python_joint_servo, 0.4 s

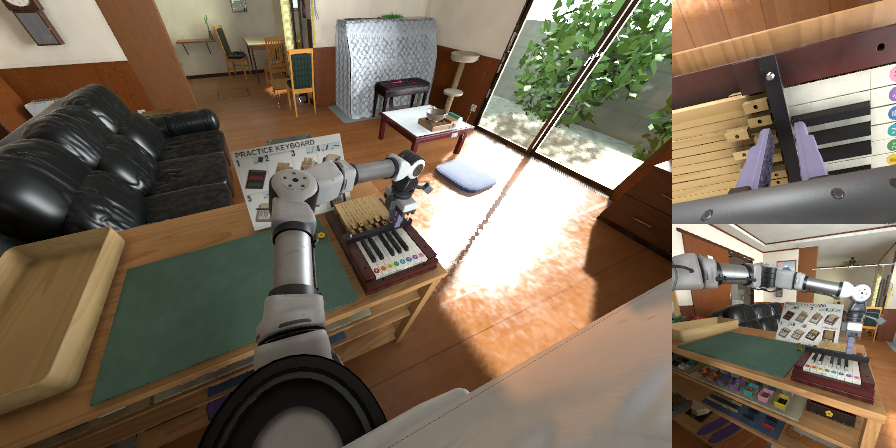R joints 7 96 102 75 81 80 9, 685 -422 102, 0 0 -100, -100 -1 0, 23. Torso joints 628. Base. Camera 245 -30 661, 65 -25 -72, -37 -93 0
arm.servo_j([0.118, 1.680, 1.775, 1.314, 1.413, 1.401, 0.152])
arm.gripper.move(0.023)
torso.move(0.628)
base.move(0.000, 0.000, 0.000)

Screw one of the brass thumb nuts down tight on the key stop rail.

arm.servo_j([-0.066, 1.725, 1.771, 1.436, 1.392, 1.394, -0.067])
arm.gripper.move(0.038)
